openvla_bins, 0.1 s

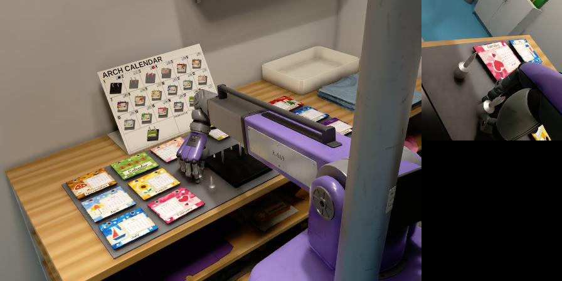R -40 111 1316, 6 86 51, -48 47 -74, 9, tips 15 34 121, 24 63 123, 6 53 122, -8 30 74, -17 31 67. Base. Camera 785, -6 -86 -51

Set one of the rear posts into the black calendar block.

128 128 128 128 128 128 0 128 129 128 128 128 128 128 128 128 128 128 128 128 128 127 128 128 128
